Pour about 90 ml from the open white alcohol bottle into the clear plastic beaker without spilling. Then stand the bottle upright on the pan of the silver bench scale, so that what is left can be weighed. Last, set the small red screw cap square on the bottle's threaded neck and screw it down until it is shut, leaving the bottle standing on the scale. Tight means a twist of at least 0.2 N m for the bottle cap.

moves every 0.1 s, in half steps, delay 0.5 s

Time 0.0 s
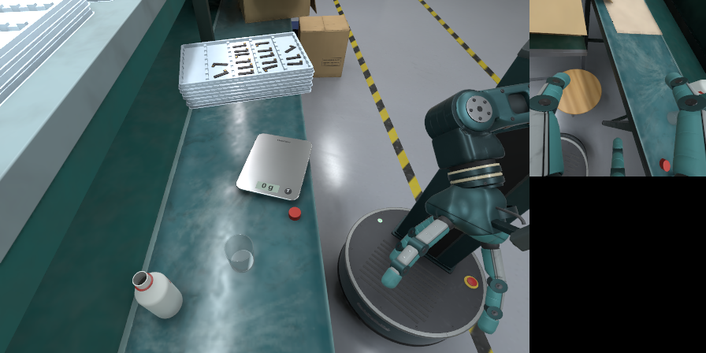C551 R553606283454567442423502563148t500416653i573542653m427542653e629562344

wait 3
R500498500e500510500
Re502516501
Re502520501
Re500522500
Re500524500
Re500528500
Re500532500
Re498536499
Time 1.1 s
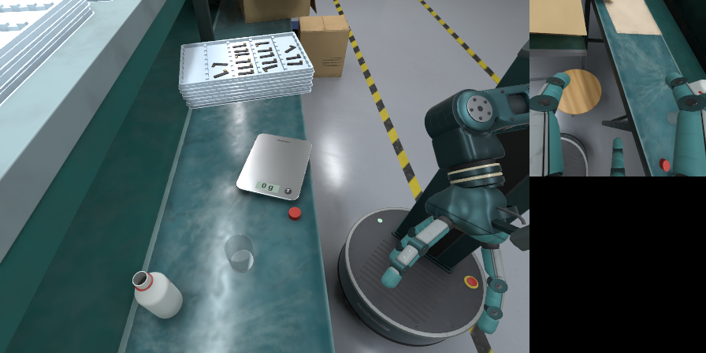C551 R553606283454567442423502563148t500416653i573542653m427542653e629563344

Re496538498
Re494540498
Re494542498
Re492542499
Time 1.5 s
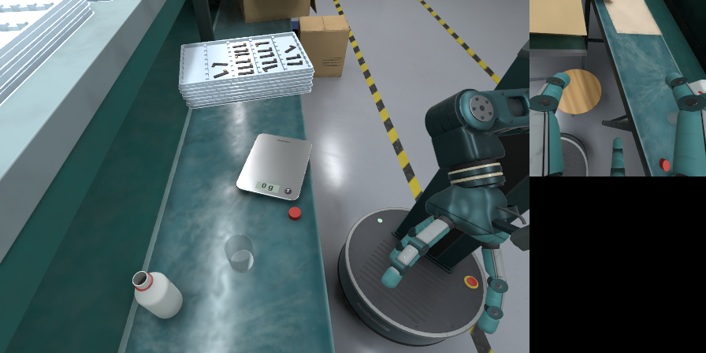C551 R553606283454568442423502563148t500416653i573542653m427542653e629569344

Re490542498
Re488542497
Re486542496
Re486542496
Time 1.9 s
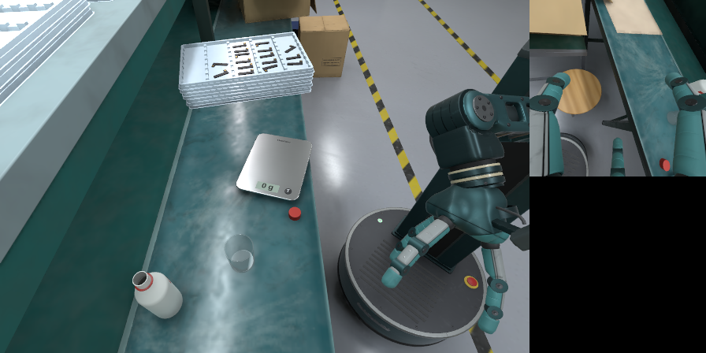C551 R553606283454568442423502563148t500416653i573542653m427542653e629577344

Re484542496
Re483542495
Re481542494
Re478542495
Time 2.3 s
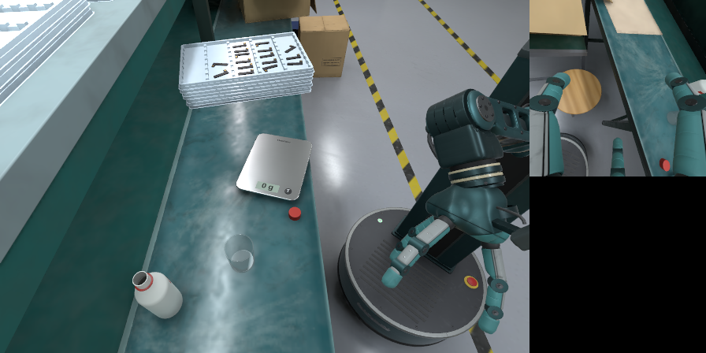C551 R553606283454567442423502563148t500416653i573542653m427542653e627586344

Re476542494
Re474540494
R500500500e476534494
Re481528494
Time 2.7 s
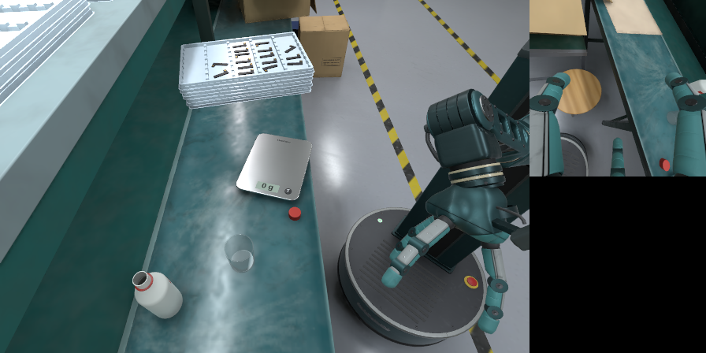C551 R553606283454567442423502563148t500416653i573542653m427542653e623595343

Re484522496
Re486518496
R500502500
Re492510499
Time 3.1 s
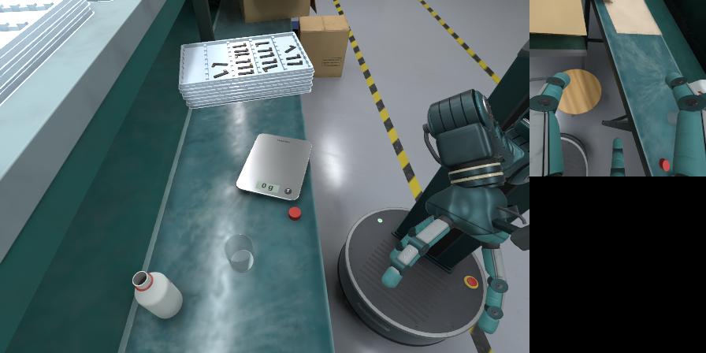C551 R553606283454567442423502563148t500416653i573542653m427542653e618605341

R500502500
hold
hold
hold
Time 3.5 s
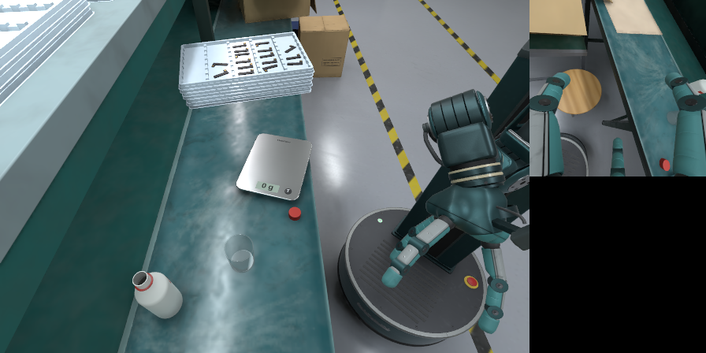C551 R553606283454567442423502563148t500416653i573542653m427542653e614610340

R476500501499506502500t500503500i498499500m502499500
R450498501500514506500t500508500i493496500m507496500
R429496498498524510500t500512500i490494500m510494500
R420496499496530514500t500510500i490495500m510494500
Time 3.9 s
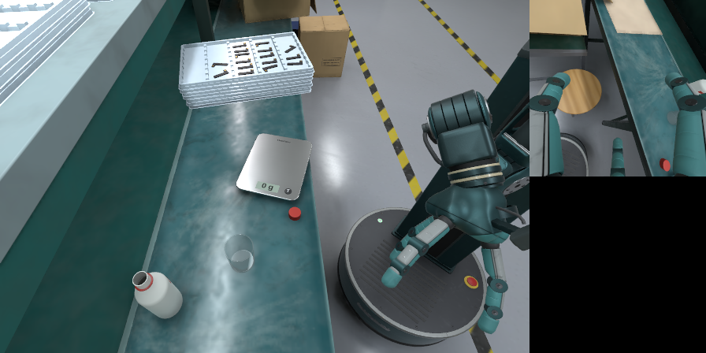C551 R553606283454567442423502563148t500416653i573542653m427542653e613611340

R420496499496534514500t500508500i491495500m509495500
R426496499496534516500t500505500i497498500m503498500
R433498500496534516500t500505500i497498500m503498500
R435498499496534516500t500496500i497498500m503498500
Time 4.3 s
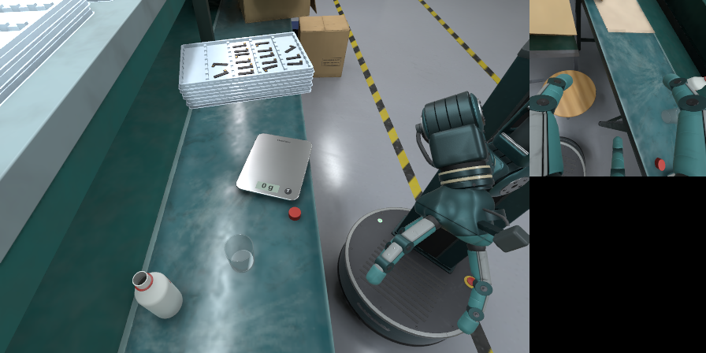C551 R546605283448566445427500569140t500421653i568539653m432539653e611611340

R438496498497536516500t500505501i485491500m515491500
R438498498497536516500t500501500i499499500m501499500
R438498498496534516500t500507500i494497500m506496500
R438498498496534516500t500500499i506504499m494504499
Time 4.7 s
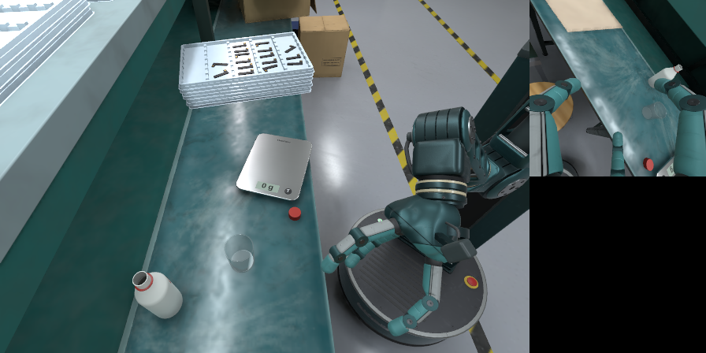C551 R528604283430558459447496585120t500432653i559534653m441534653e609610338

R438498498496534514500
R436498497496534514500
R432498497496534516500
R430496497496534516500
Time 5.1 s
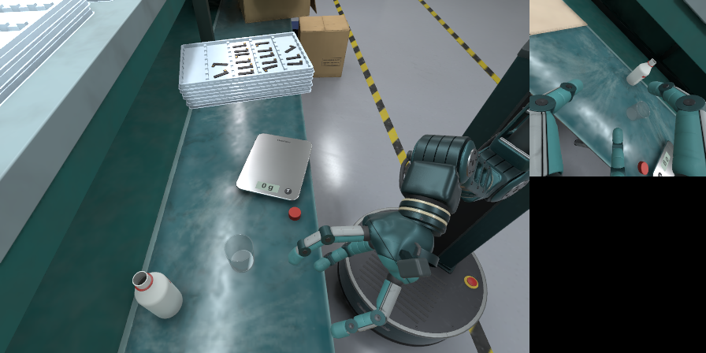C551 R514604283415549478471493596106t500435653i552530653m448530653e608610336

R425496497496534516500
R416496497496534514500
R406496497497530512500
R401494498498522510500
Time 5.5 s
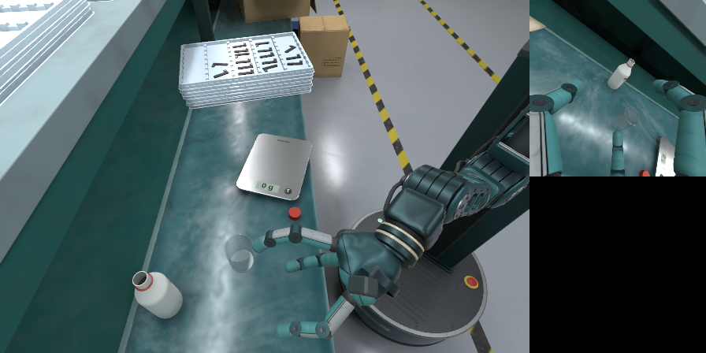C551 R499603284408539500497494600113t500435653i556532652m444532652e604609332

R418496500498512506500
R441498501
R469498502
hold
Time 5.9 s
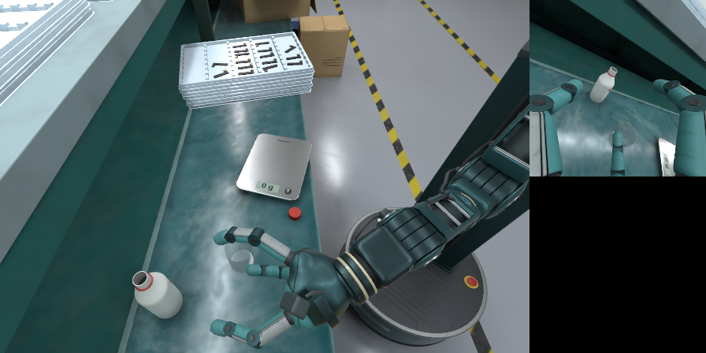C551 R482602284407529523523498597114t500435653i556532652m444532652e594605324

hold
hold
R500502500
R500510500e500510500
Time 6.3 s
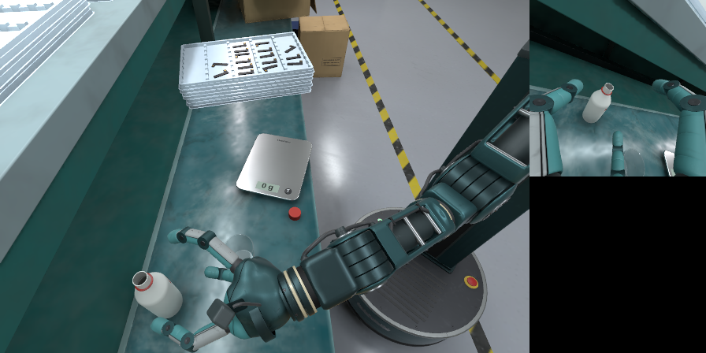C551 R466601284408526530531500595114t500435653i556532652m444532652e581596317

R500522500e500526500
R500536500e500538500
R500548500e500542500
R500552500e502542501
R500548500e500542500
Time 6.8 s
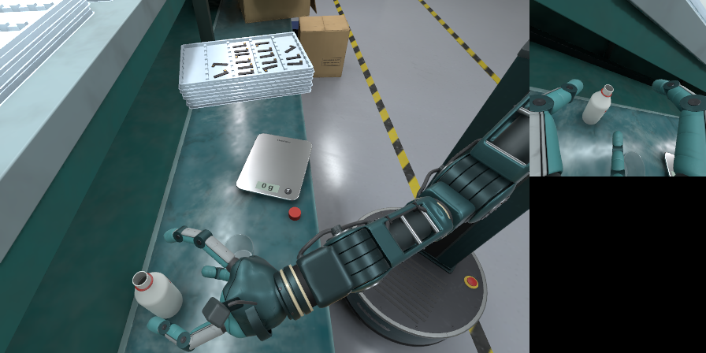C551 R465601284408526530531500595114t500435653i556532652m444532652e580596317

R500542500e500542500
R500540500e500542500
R500538500e500540500
R500538500e500540500
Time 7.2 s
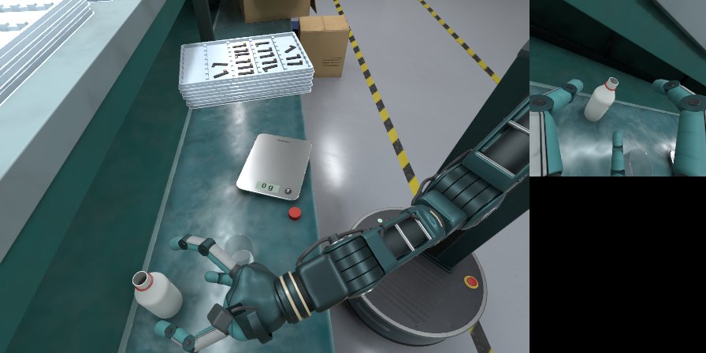C551 R465608284408526530531500595114t500435653i556532652m444532652e580603317

R500534500e500540500
R500524500e499536497
R500510500
hold
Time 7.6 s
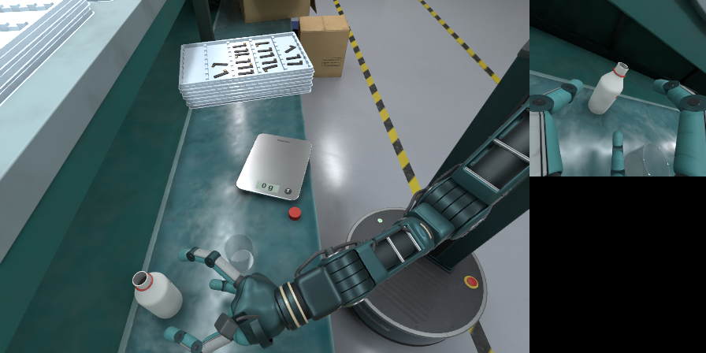C551 R465619284408526530531500595114t500435653i556532652m444532652e580612317

hold
hold
R497502501t500503500i499499500m501499500
R485506505t500509500i495497500m505497500
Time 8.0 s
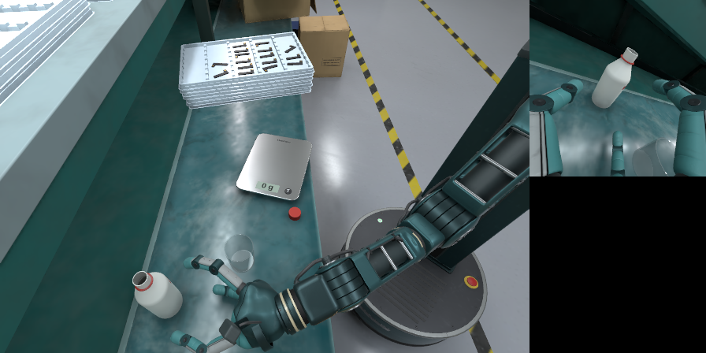C551 R465626284408526530531500595114t500435653i556532652m444532652e580621317

R472508510t500508500
R460512513t500503500i495497500m505497500
R452516517i495497500m505497500
R449516518t500499500
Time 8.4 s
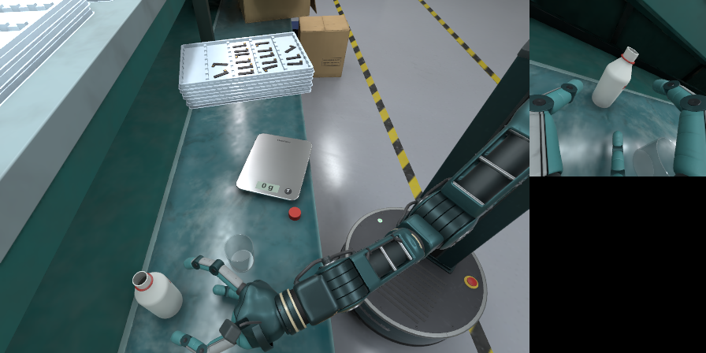C551 R465626284408526530531500595114t500435653i556532652m444532652e580621317

R452516517499500502500t500501500
R459512515t500503500
R467508512500500500500t500502500i496498500m504498500
R482506506t500506500i491495500m509495500
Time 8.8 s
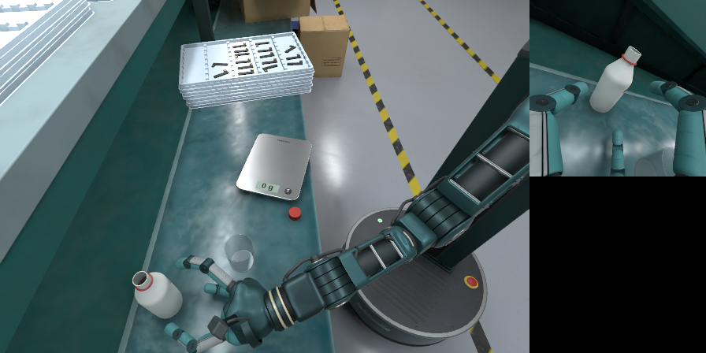C551 R460628286408526530531500595101t500442653i552530652m448530652e576618317

Rt500500499i499500500m501500500
Rt500501500i503502500m497502500
Rt500499500
R500500500t500503500i496498500m504498500
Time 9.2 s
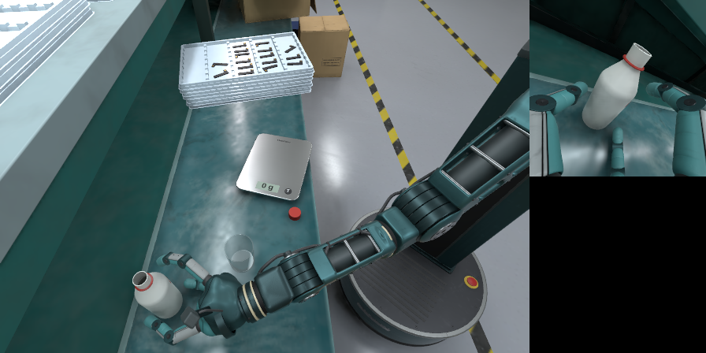C551 R449631289408525530531500595096t500442653i548528652m452528652e567612317

Rt500505500i495497500m505497500
Rt500505500
Rt500505500i496497500m504498500
Rt500499500i496498500m504498500
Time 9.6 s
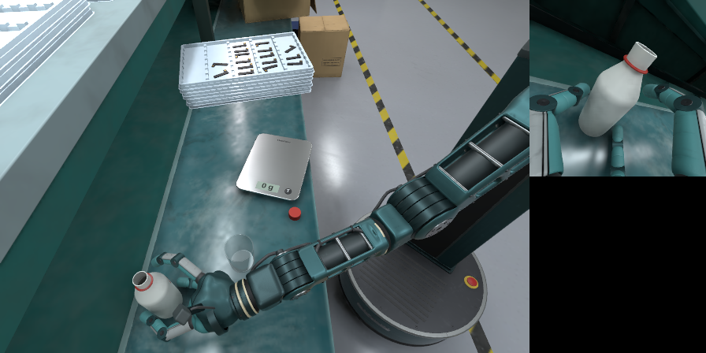C551 R447632290408526530531500595089t500445652i545526652m455526652e565610317

Rt500499500i496498500m504498500
Ri496498500m504498500
Ri496498500m504498500
Ri496498500m504498500
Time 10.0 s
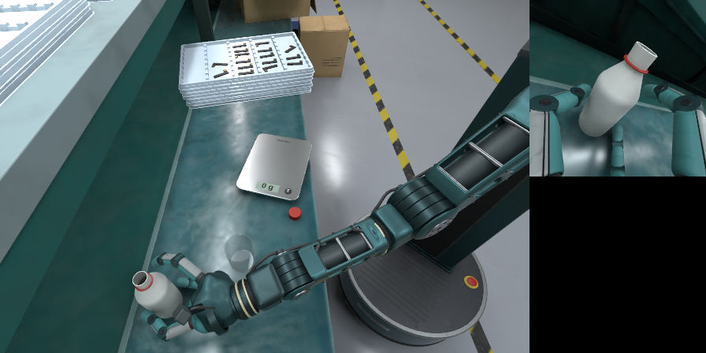C551 R447632290408526530531500595083t500448652i543525652m458524652e565610317

Ri496498500m504498500
Ri496498500m504498500
Ri496498500m500500501
Ri496498500m499501500
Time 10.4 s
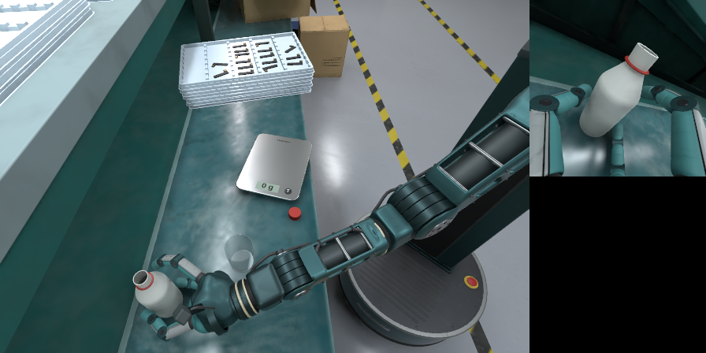C551 R447632290408526530531500595077t500449652i538522652m462522652e565610317

Ri496498500
Rt500503500m504498499
Rt500509499i491495497m512493497
Rt500515498i484491494m518489495
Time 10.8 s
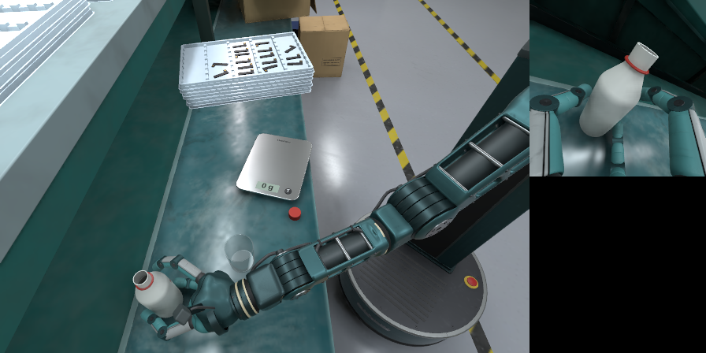C551 R447632290408526530531500595071t500448652i534520652m465520652e565610317

Rt500516497i483490493m517490494
Rt500519497i485491494m515491495
R500500500t500519497i488492496m512493496
Rt500518497i489493496
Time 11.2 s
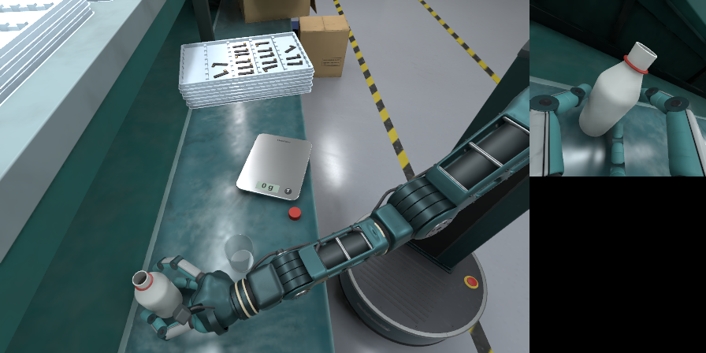C551 R447632290408526530531500595069t500448652i531518653m465520652e565610317

Ri490492496m510493496
Ri490492496m510493496
Ri490492496m510492496
R500492500i491491496m509492496e500492500
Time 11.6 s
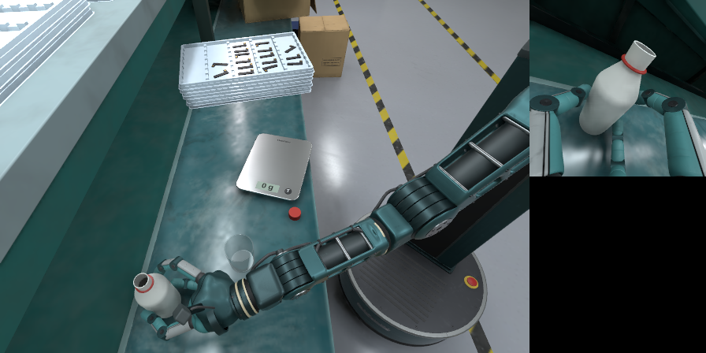C551 R447631290408526530531500595058t500449652i525515650m473516651e565610317

R500478500i491491496m509492496e500478500
R500458500i492491496m509491496e500464500
R500446500i492490496m508491496e500458500
R502444501i492490496m508491496e500458500
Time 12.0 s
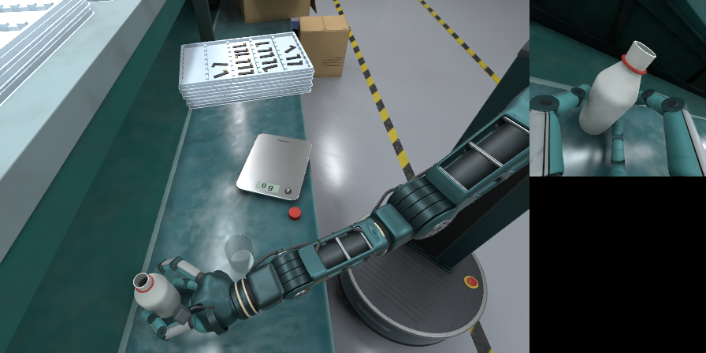C551 R447631290408526530531500595057t500449652i525515651m473515651e565610317

R502450501i492489497m508491497e500458500
R500452500i493489497m508490497e500458500
R500458500i493489496m507490497e500458500
R500458500i493488496m507490497e500458500
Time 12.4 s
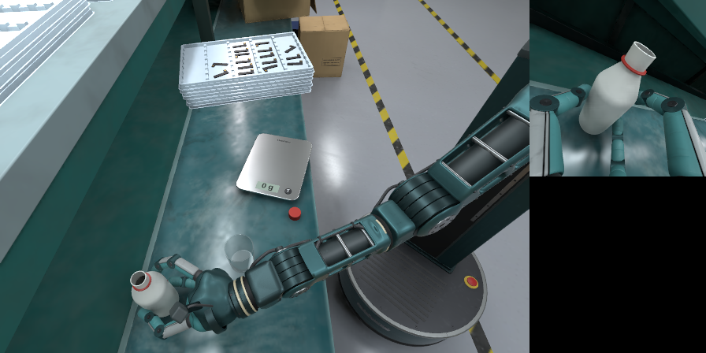C551 R447627290408526530531500595057t500449652i525514651m474515651e565606317

R502458501i493488496m506490497e501458498
R500464500i494488496m506490497e499456497
R501478498i494488496m506490497e499466497
Ri494488496m506490497
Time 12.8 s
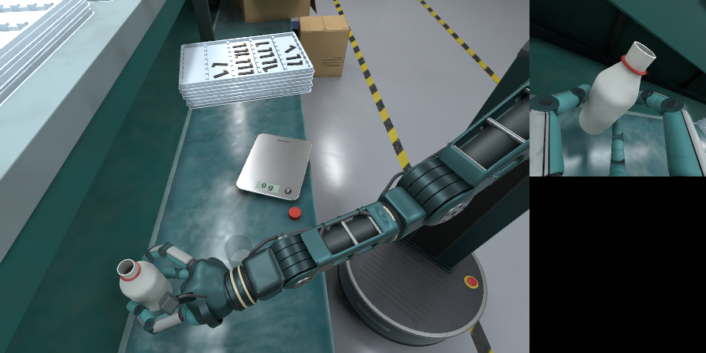C551 R447616290408526530531500595057t500449652i525514651m474515651e565596317

R502500501i495487496m505490497
Ri495487496m505490497
Ri495487496m505489497
Ri495487497m504489497
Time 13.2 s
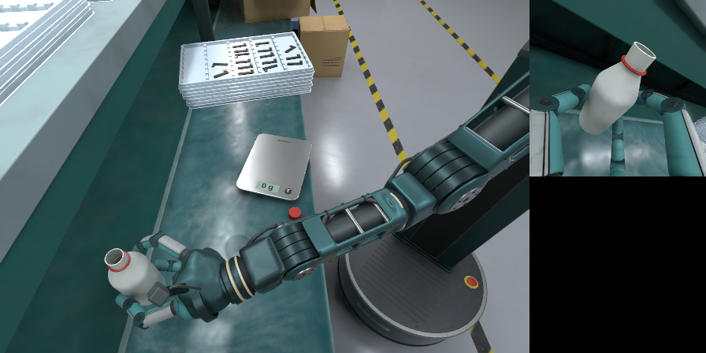C551 R447607290408526530531500595057t500449652i525514651m474515651e565587317

R513500501498500499500i495488497m504489497
R533508505494500493500t500519497i495488497m504489497
R555518508487500486500i495488496m504489497
R572520511480500481500i495488496m503488497
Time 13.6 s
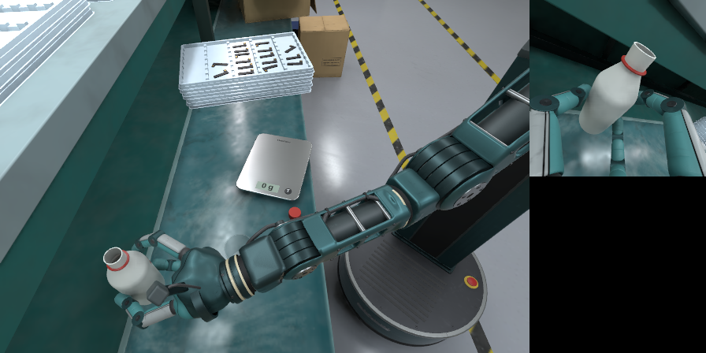C551 R447607290408526530531500595057t500449652i525514651m474515651e565585317

R575522512474498478500i495488497m503488497
R571520512473498476500i495488497m503488497
R566520513474500474500i495488497m503488497
R564520514473500476500i495488497m503488497
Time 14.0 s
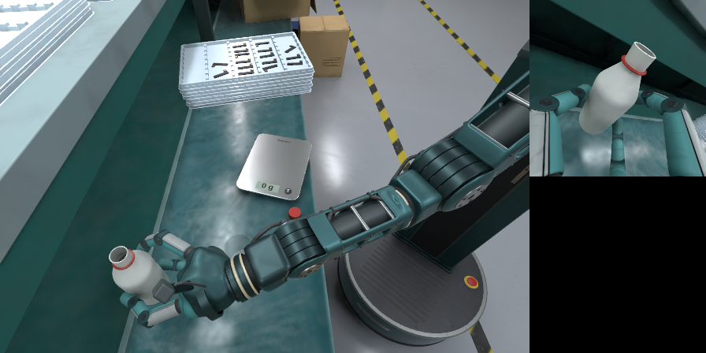C551 R450608291409529530531501595057t500449652i525515651m474515651e568588318

R564520514473500476500i495488497m503488497
R564520512474500474500i495488497m503488498
R568522513474500474500i495488497m503488498
R574526514474500474500i495488497m503488498
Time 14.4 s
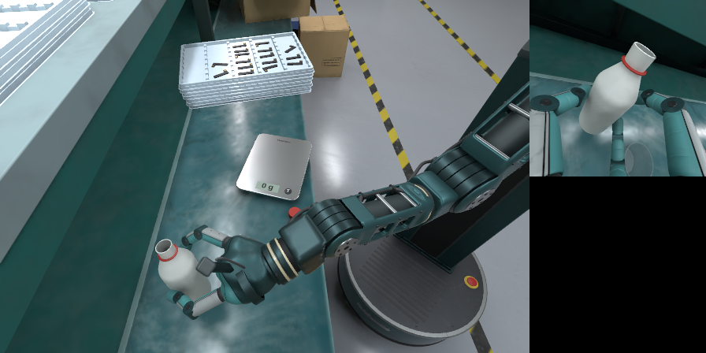C551 R466613293415548522531512594057t500449652i525515651m474515651e580599324

R571526512475500477500i495488496m503488497
R556522511477500477500i495488497m503488497
R536518507475500477500i495488497m503488497
R514516502473500476500i495488497m503488497
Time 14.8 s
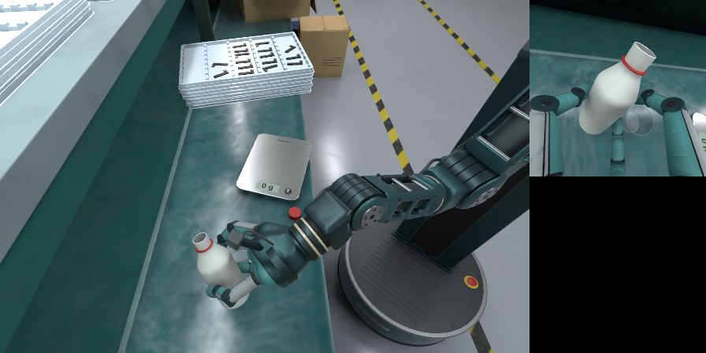C551 R480618295426566510534524591057t500449652i525515651m474515651e588604329

R505516498473500476500i495488496m503488497
R503514497473500476500i494488496m503488497
R503510497477500477500i494488496m503488497
R503506497481500483500i495488497m503488497
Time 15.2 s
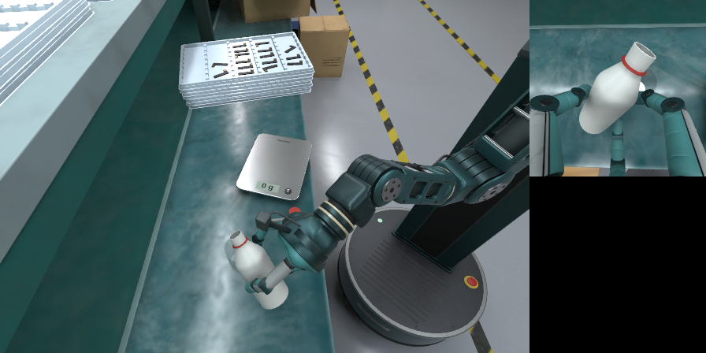C551 R496624298439579496539534586057t500449652i525515651m474515651e596608334

R503504499489500491500i495488497m503488497
R500500500495500496500i495488497m503488497
Ri494488496m502488497
R500498500i494488496m502488497
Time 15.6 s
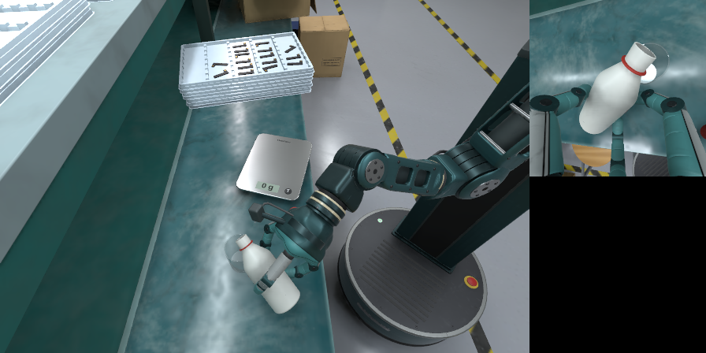C551 R498628297455587479546543578057t500449652i525515651m474515651e594607336

Ri494488497m502488498
R503500499497500497500i494488497m502488498
R502500494492500492500i494488497m502488498
R502498494487500490500i494488496m502488497
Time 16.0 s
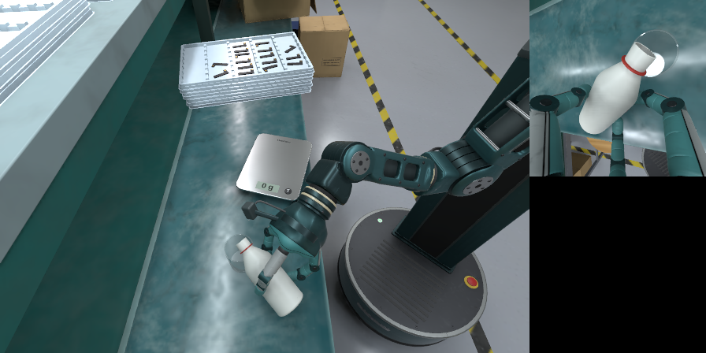C551 R499630296463588471550546574057t500449652i525515651m474515651e591606337

R502496496486500487500i494488496m502488497
R502492501488500488500t500520497i486492494m514492494
R500488500488500488500
R500488500489500489500
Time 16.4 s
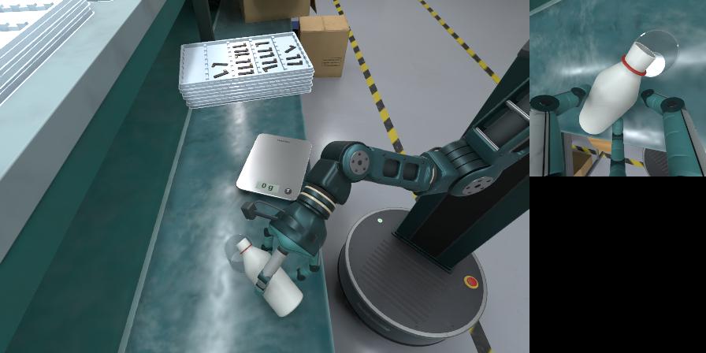C551 R499630296464588470550546573057t500449652i525515651m474515651e591606337

R500490500490500492500
R502492501492500494500
R502492501492500494500
R499492502493500495500
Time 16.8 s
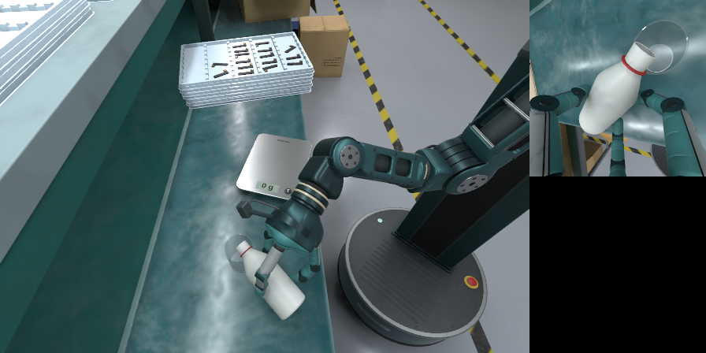C551 R500629295471588462554548569057t500449652i525514651m474515651e589605338

R499494502495500496500
R500496500
R500498500498500499500
R500498500498500499500
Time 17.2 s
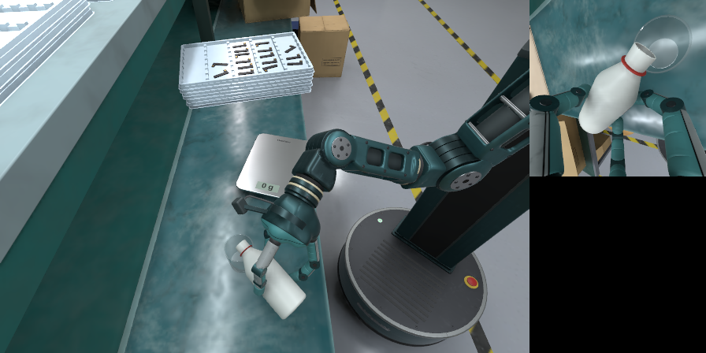C551 R500627295477586455558549565056t500449652i524514651m475515651e586604339

R502496501499500497500
R502496501499500497500
R500496500498500499500
R500496500496500498500
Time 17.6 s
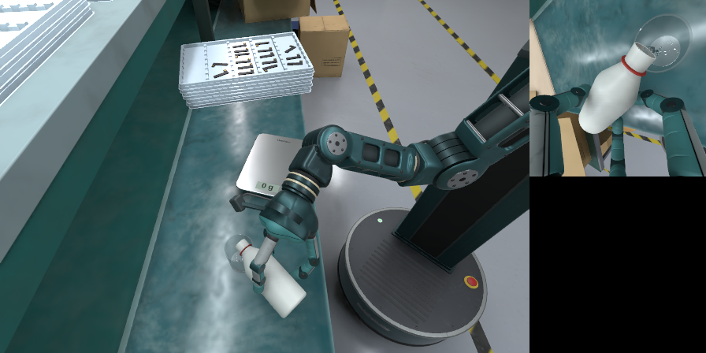C551 R500626295480585452559550564056t500449652i524514651m475515651e585604339

hold
R500496500498500499500
R500496500499500497500
R500496500497500497500
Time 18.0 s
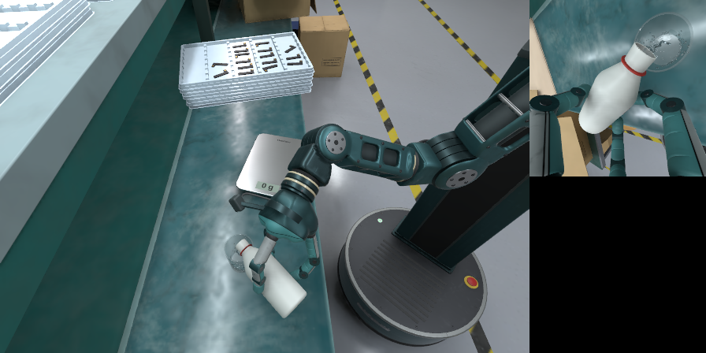C551 R500626295481585451560549563056t500449652i524514651m475515651e585603339

hold
R499498502498500499500
R501496503498500499500
R502496501496500498500
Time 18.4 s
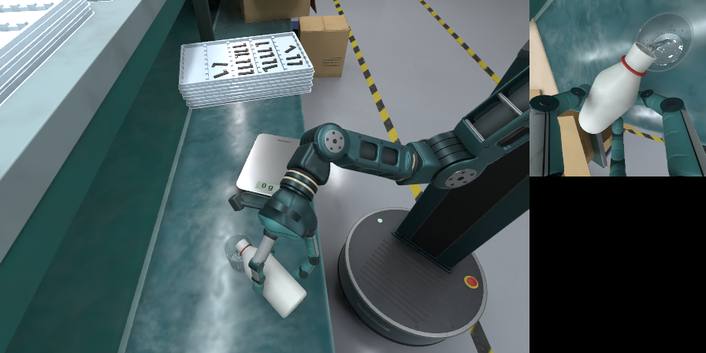C551 R500625295482585450560550562056t500449652i524514651m475515651e584603340

R500496500
R500496500498500499500
R500496500499500497500
hold
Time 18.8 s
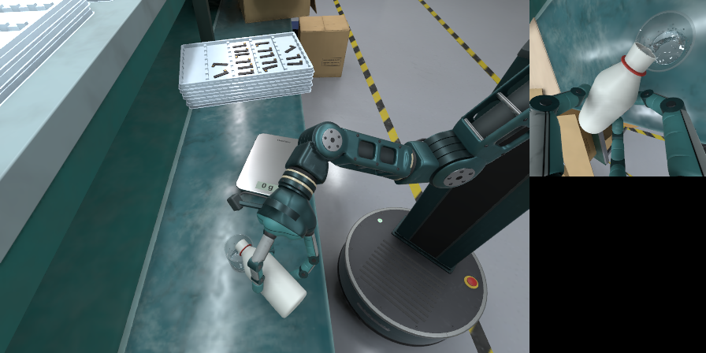C551 R500625295484584448561550562056t500449652i524514651m475515651e583603340

R500498500496500498500
R500498500
R499496502498500499500
R501496503499500497500
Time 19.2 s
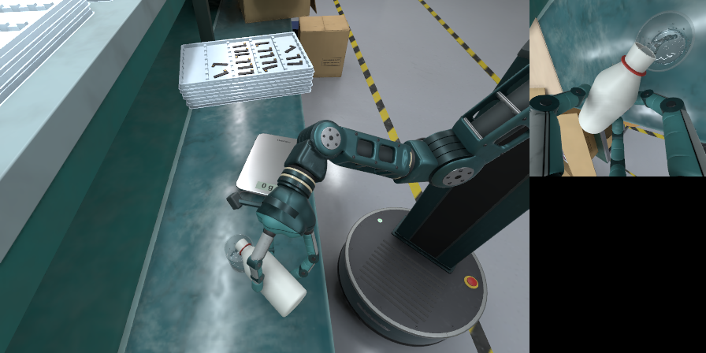C551 R500624295485583447562550561056t500449652i524514651m475515651e583603340

R502498501497500497500
R500498500
R500496500498500499500
R500496500498500499500
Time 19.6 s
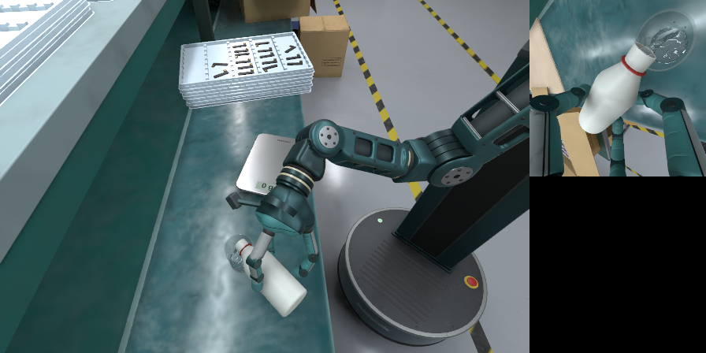C551 R500624295486583446563550560056t500449652i524514651m475514651e583602340

R500496500498500499500
R499496502496500498500
hold
R500498500499500497500
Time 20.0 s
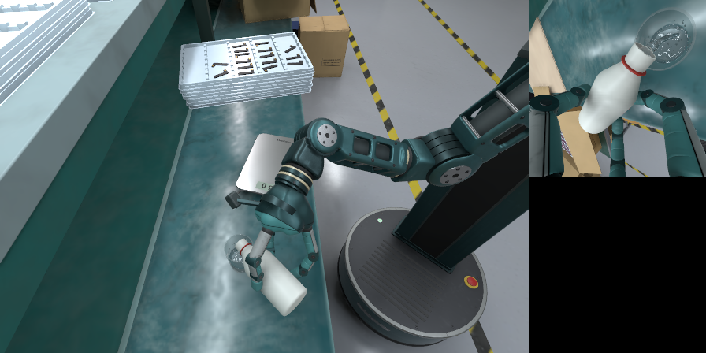C551 R500624295487582444563550559056t500449652i524514651m475514651e582602341

R500496500499500497500
hold
R499498502498500499500
R500498500496500498500
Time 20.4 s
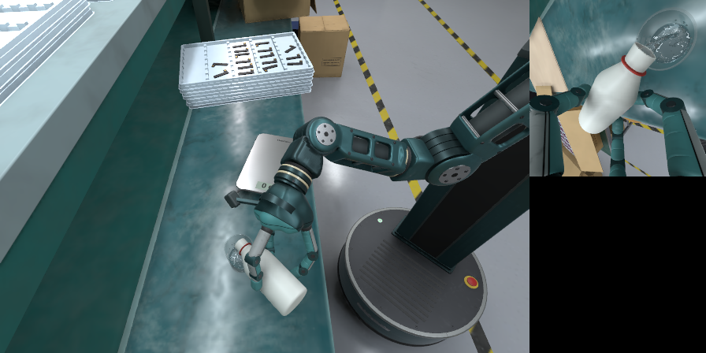C551 R500623295488581443564550558056t500449652i524514651m475514651e582602341

R502496501497500497500
hold
R500498500498500499500
R500498500
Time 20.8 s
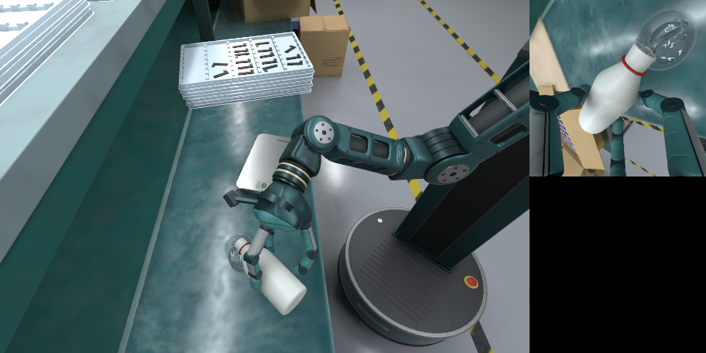C551 R500623295489581442565550558056t500449652i524514651m475514651e581602341

hold
hold
hold
hold
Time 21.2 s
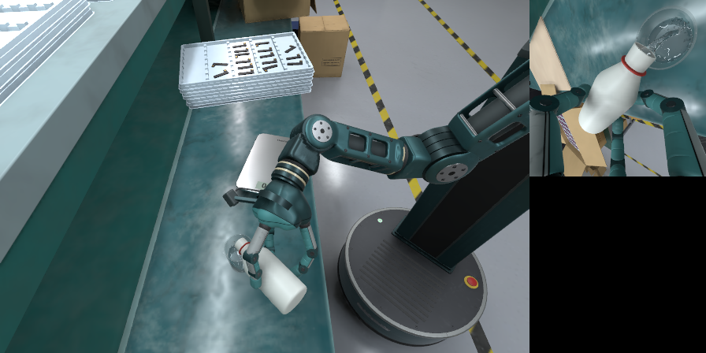C551 R500622295491580441566550557056t500448652i524514651m475514651e581601341

hold
R500502500502500501500
R501508498508500508500
R503512497514500513500
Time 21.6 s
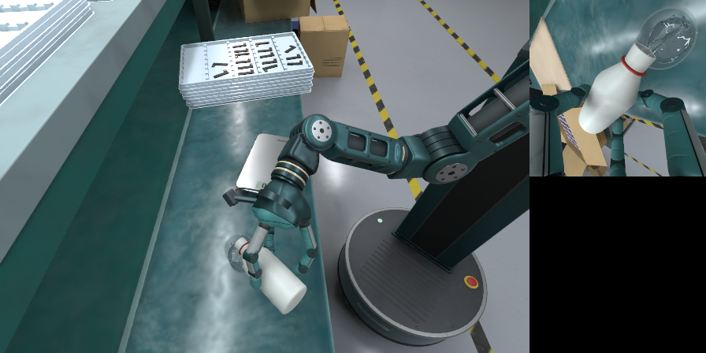C551 R500622295491580440566550557056t500448652i524514651m475514651e580601341

R503514497517500516500
R503518497520500519500
R503524499525500523500
R500520500523500523500
